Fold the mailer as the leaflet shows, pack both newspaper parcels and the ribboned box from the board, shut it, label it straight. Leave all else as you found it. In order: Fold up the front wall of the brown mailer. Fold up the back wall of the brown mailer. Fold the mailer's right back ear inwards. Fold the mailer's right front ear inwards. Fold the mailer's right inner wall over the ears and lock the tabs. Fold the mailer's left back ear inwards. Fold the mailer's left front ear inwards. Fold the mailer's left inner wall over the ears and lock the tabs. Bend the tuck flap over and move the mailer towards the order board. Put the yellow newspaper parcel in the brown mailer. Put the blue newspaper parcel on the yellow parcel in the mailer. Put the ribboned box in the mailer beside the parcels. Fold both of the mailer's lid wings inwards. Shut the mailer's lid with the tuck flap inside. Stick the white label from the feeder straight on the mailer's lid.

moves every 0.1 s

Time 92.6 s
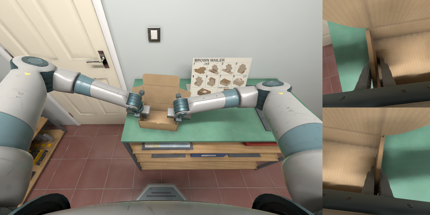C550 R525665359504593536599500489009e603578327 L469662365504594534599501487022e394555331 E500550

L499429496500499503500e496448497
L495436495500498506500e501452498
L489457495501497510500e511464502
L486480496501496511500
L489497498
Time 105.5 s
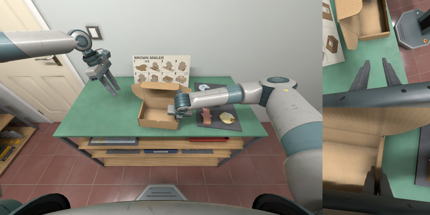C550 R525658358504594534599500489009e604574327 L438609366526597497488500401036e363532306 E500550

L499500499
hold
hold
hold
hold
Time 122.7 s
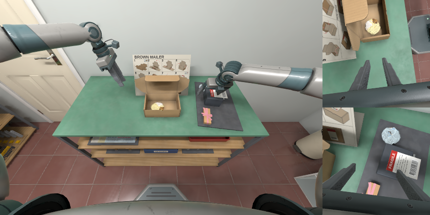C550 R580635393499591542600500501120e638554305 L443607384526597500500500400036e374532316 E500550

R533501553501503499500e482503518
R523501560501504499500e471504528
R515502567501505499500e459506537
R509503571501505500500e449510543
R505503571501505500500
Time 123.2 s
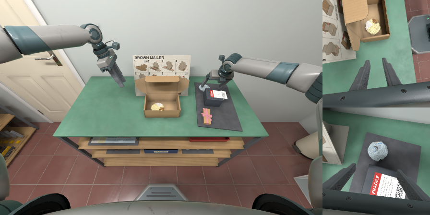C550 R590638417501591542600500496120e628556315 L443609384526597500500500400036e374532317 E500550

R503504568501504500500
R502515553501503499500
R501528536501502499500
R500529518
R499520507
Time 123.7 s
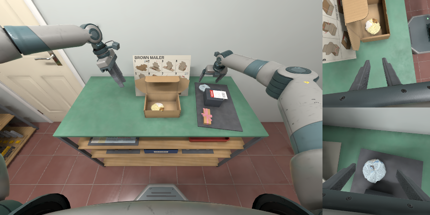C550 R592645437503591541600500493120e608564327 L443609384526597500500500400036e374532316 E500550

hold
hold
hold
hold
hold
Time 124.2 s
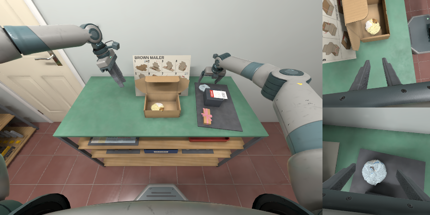C550 R591647438503591542600500492120e607566327 L443609384526597500500500400036e374532316 E500550

hold
hold
R499499498
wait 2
R498518500500500500497
R497536502
R497547502
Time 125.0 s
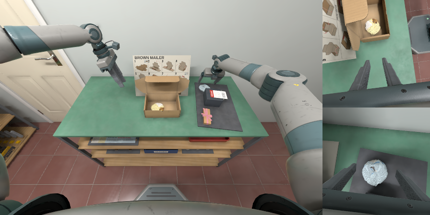C550 R591651438503591542600500493117e605569328 L443609384526597500500500400036e374532316 E500550

R498543501
R499528499
R500514498
hold
hold
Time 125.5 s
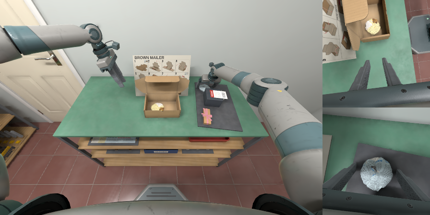C550 R590663439503591542600500492117e599576329 L443609384526597500500500400036e374532316 E500550

hold
R500499498500500500496
hold
R500499498500500500496
hold
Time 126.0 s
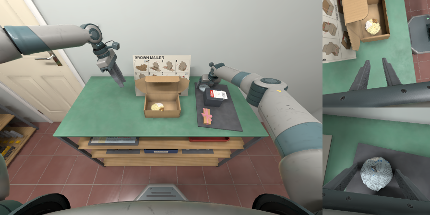C550 R590663439503591542600500492109e599576329 L443609384526597500500500400036e374532316 E500550

R500499498500500500496
hold
R500499498500500500496
hold
R500499498500500500496
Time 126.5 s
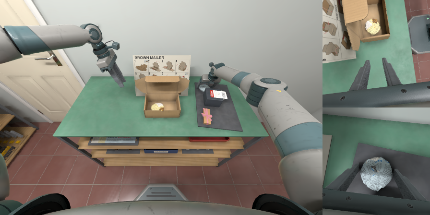C550 R590663439503591542600500492102e599576329 L443609384526597500500500400036e374532316 E500550

hold
R500499498501500500496
hold
R500499498500500500496
Re491499503
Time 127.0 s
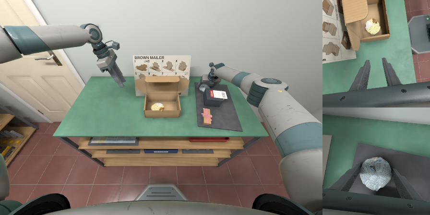C550 R590663439503591542600500492093e599576329 L443609384526597500500500400036e374532316 E500550

R500500498500500500496
hold
R500499498500500500505
hold
hold
hold
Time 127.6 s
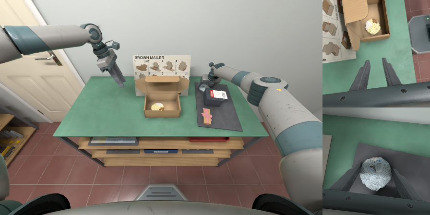C550 R590663439503591542600500492092e599575329 L443609384526597500500500400036e374532316 E500550

R500484498
R500468498
R500447498
R499436495
R499437487e525463494
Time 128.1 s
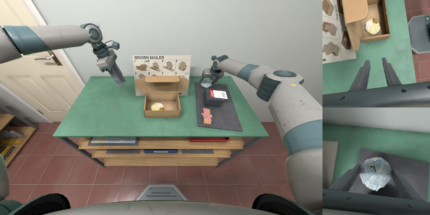C550 R590648438503591542600500492092e604568328 L443609384526597500500500400036e374532316 E500550

R498446475500499500500
R498463458500498500500
R497478442500497500500
R497490430500496501500e555485463
R495496424499496501500
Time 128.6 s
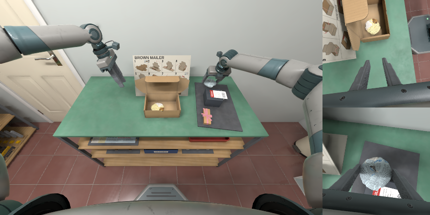C550 R589637421503590543600499495092e623557318 L443609384526597500500500400036e374532316 E500550

R492499424499495501500
R486500428
R476500435499496500500
R467500443499497500500e513499487
R455500452e499499501
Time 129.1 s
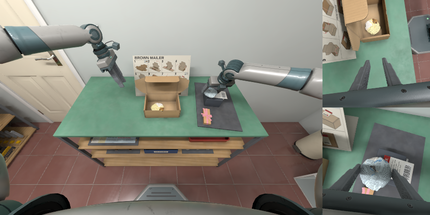C550 R582636395500590543600500500092e637554306 L443609384526597500500500400036e374532317 E500550

R445500460e490499511
R436499467
R430499472
R427499476
R426499479e457504536
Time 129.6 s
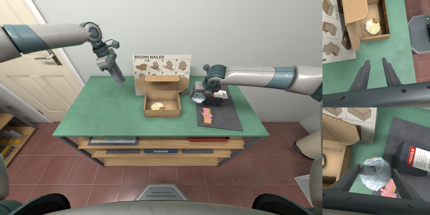C550 R557635383500591542600499501092e630554313 L443608384526597500500500400036e374532316 E500550

R425499482e452504537
R425499486e447504537
R424500490e443507536
R424499494e437506535
R423499497e435507532 L500499499
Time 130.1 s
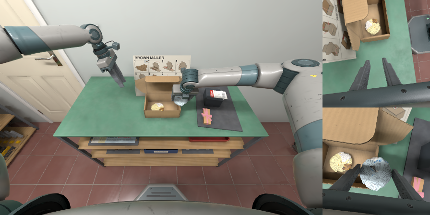C550 R530637380500591542600500501092e610557327 L443609384526597500500500400036e374532316 E500550

R423498499e432507529
R423499501e431507525
R426500502e431506521
R435507504e436508516
R447516507
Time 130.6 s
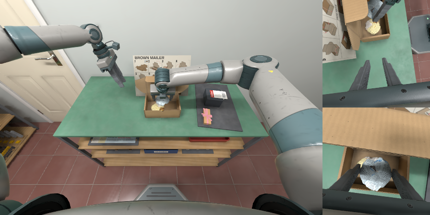C550 R499638381500591542600499501092e583559337 L443609384526597500500500400036e375532316 E500550

R466531510
R482542513
R494548511
R499547506501499501500
R501539502e495525496
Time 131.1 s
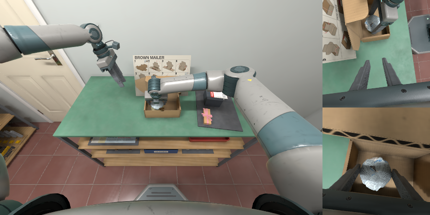C550 R492654385500591542600500501092e572569337 L443609384526597500500500400036e375532316 E500550

R501529500
R501518499
hold
hold
hold
R501501499500500500510
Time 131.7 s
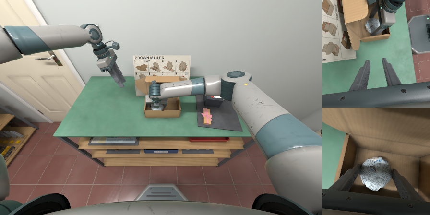C550 R492660385500590543600500501092e571574337 L443609384526597500500500400036e375532317 E500550

hold
hold
hold
R501494497
R500475493
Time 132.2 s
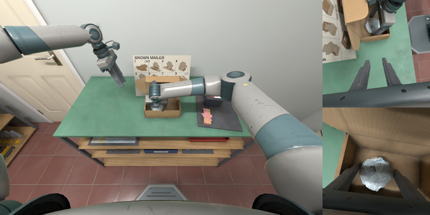C550 R492661385500590543600500501102e571574337 L443609384526597500500500400036e375532316 E500550

R501455488e507474504
R507443486e514465504
R516443485
R532455487
R547468490
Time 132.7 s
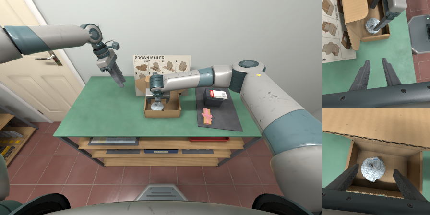C550 R494644381499590543600500501102e578563338 L443609384526596500500500400036e375532316 E500550

R562481493e557485487
R571489496e563488482
R575493496e566492477
R576496495e566493473
R576497493499501500500
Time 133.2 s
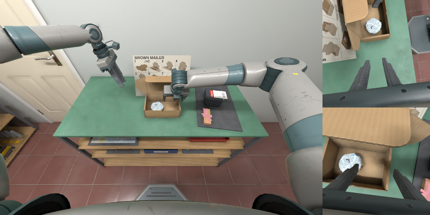C550 R521637379499590543600500501102e603558330 L443609384526597500500500400036e374532316 E500550

R576498490
R576499487500504500500
R576500483500507500500e557498460
R575501479500509500500e552496459
R573502475500510500500
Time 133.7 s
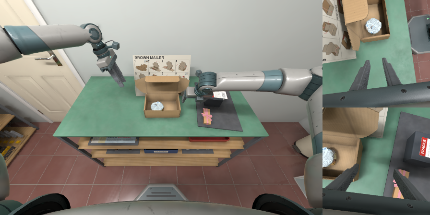C550 R551637374501590543600500496102e627556315 L443609384526597500500500400036e374532316 E500550

R572504473500511499500
R568507473500511499500
R553519479
R536530485499505500500
R518529492
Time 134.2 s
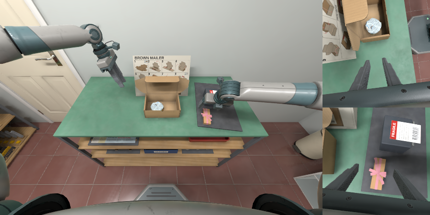C550 R574642366507591542599500484102e643559299 L443609384526597500500500400036e374533317 E500550

Re501507498
R502507498
hold
hold
hold
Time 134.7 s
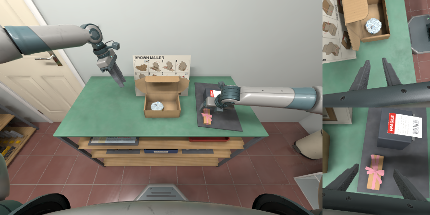C550 R577647365507591541599500483102e643560298 L443609384526597500500500400036e374532317 E500550

R499513501501501500496
R498527503
R498536503500500500496
R498537502500500500495
R499531501e491516507
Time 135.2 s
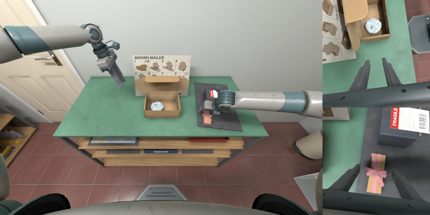C550 R576656366507591541598500482093e641565299 L443609384526597500500500400036e374532317 E500550

R500526500e492513506
R500516499
hold
R500502499
hold
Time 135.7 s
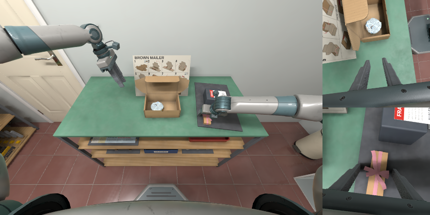C550 R576663366507591542598500482093e640569301 L443609384526597500500500400036e374532317 E500550

R500500499
R500500499500500500496
hold
R500500499500500500496
R499500499500500500496
hold
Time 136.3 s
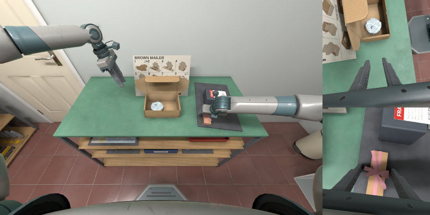C550 R576663366508591542598500482085e640569301 L443609384526597500500500400036e374532317 E500550

R500500499500500500496
hold
R500500499500500500496
hold
R500500499500500500496
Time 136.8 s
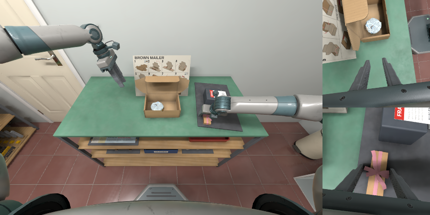C550 R576663366508591542598500482074e640569301 L443609384526597500500500400036e374532317 E500550

hold
R500500499500500500496
hold
R500500499500500500496
hold
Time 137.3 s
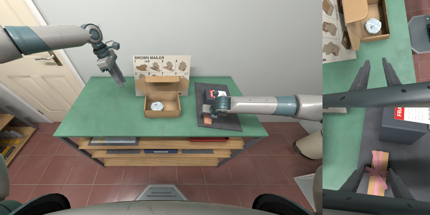C550 R576663366508591542598500482067e640569301 L443609384526597500500500400036e374532317 E500550

R500500499500500500496
hold
R500500499500500500496
hold
R500500500500500500496
hold
R500500500500500500496
hold
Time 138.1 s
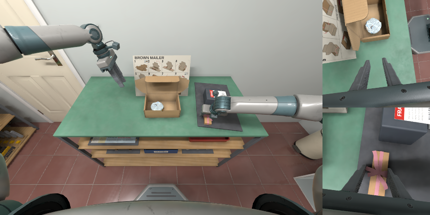C550 R576663366508591542598500482060e640569301 L443609384526597500500500400036e374532317 E500550

R500500499500500500505
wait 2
R500485499
R500469499
R500450500e506474498
R498439500e505469499
R491440502500499500500e502469503
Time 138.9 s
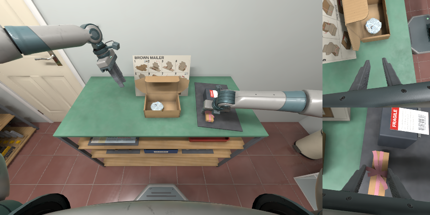C550 R576651366507591542598500482060e642563299 L443609384526597500500500400036e374532317 E500550

R481447505500497500500
R464462512500494500500
R450476517500492500500
R438489521500491500500e457496544
R432494523500490500500e451499546
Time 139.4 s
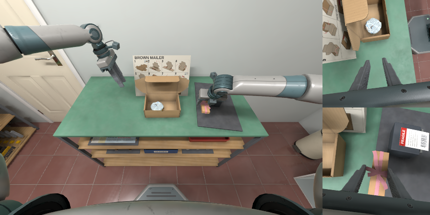C550 R563637371504591542599500490060e635556308 L443609384526597500500500400036e374532317 E500550

R429497522501490500500e447501545
R427498519501490500500e446502542
R427499515e442504540
R427499512e438505538
R430501509e437508534
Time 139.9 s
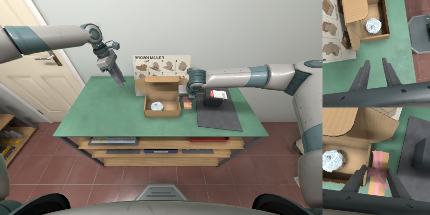C550 R535637379500591542600500500060e614556325 L443609384526597500500500400036e374532316 E500550

R435506508e442511528
R451518509e453516520
R467530512e464521513
R483542512
R493548510
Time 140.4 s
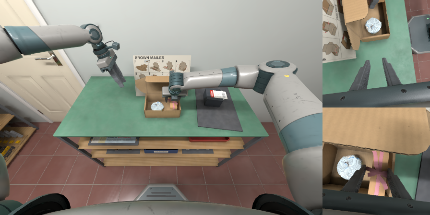C550 R516645383500591542600500501060e596562333 L443609384526597500500500400036e375532316 E500550

R499549506
R501545502
R500536500
R501528499e495517498
R500517499
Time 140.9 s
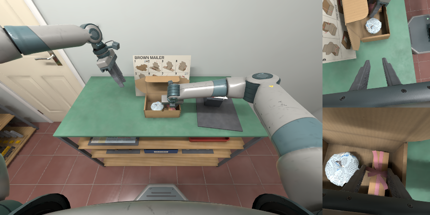C550 R515662385500591542600500501060e593573332 L443609384526597500500500400036e374532316 E500550

R501509499
hold
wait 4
R501499499
R502499500
hold
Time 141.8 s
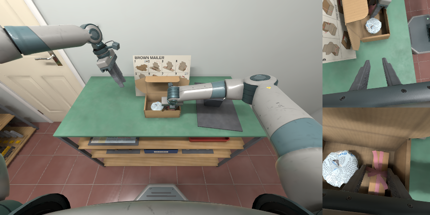C550 R516664385500590543600500501060e592574332 L443609384526597500500500400036e375532316 E500550

hold
hold
hold
R501499499500500500510
R501499499500500500507
hold
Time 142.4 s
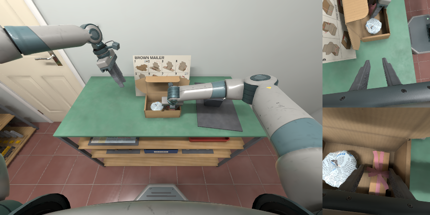C550 R516664385500591542600500501068e592574332 L443609384526597500500500400036e375532316 E500550

hold
R500487497
R500465492
R502445489e512468502
R507435487e516460501
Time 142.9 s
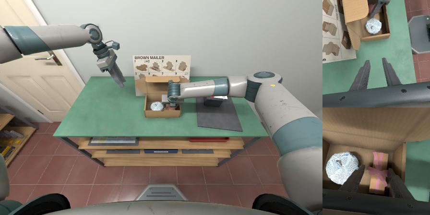C550 R516657384500590543600500501067e594570332 L443609384526597500500500400036e375532316 E500550

R515436487499496500493
R526442488498488499500
R539450490497481498492
R551458491496475498500
R557463493496472498491e563469465 Le503502503
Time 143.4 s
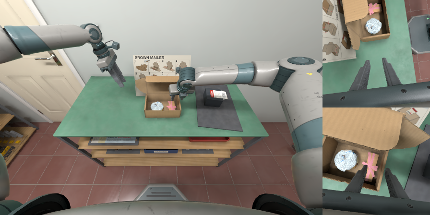C550 R526635380494591540599499517052e610555327 L443609384526596500500500400036e375532316 E500550

R559466496496470499500
R555468501496468499496 L501499500
R549469506497466499500 L500499501
R540470512499463500500 L503498512501500496504
R531471517500460501500 L508497530501499489500
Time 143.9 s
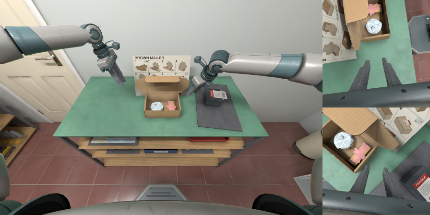C550 R547623381480593530582499557039e630546313 L443609385527596500500500400039e375533317 E500550

R524472522501458503500 L515501544501499482500
R518472526501457503500 L521507550500499477500e525538523
R515473529502457503500 L521511542500499479500e524535520
R512474530502456504500 L514508527501499485500
R504481532503458506500
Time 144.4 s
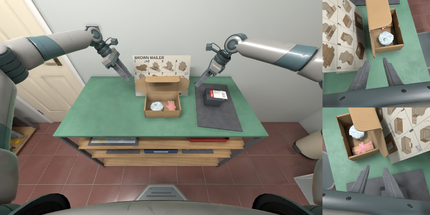C550 R555612391464592514539501592039e630546312 L450611401549587500501499400040e381544323 E500550

R493492536504461511500
R485502535504468513500 L501499499501500499500
R486506526503479511500
L500500499
hold
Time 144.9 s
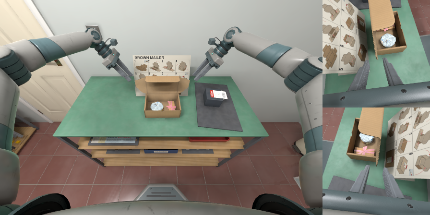C550 R552612403449586499500501600039e617554322 L451612402552586501501500400040e382545323 E500550

hold
hold
hold
hold
hold
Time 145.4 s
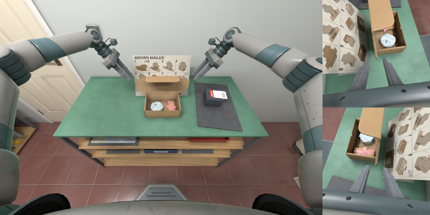C550 R552612403448586500499500600039e616554323 L451611402552586501501500400040e381545323 E500550

R499499499 L500499498
Re494498504 Le504501502
hold
hold
hold
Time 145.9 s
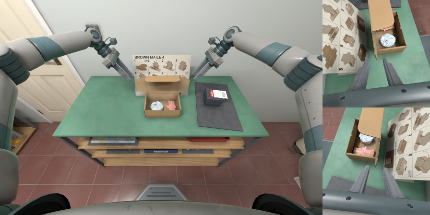C550 R551611403448586500499500600039e616552323 L451610402552586501501500400040e381544323 E500550

hold
R494510498 L507510498500500500497
R488521498500500500495 L514521498500500500494
R483530498 L519530498
R482532499500499500492 L521532499501499500492
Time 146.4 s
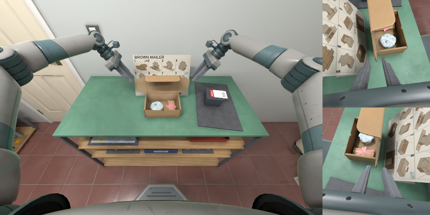C550 R549616403448586500499500600034e615555324 L454615402552586501501500400034e383547324 E500550

R482529499 L519530499
R485525498e487513506 L517525498
R489517498 L511517498500500500500
hold
hold
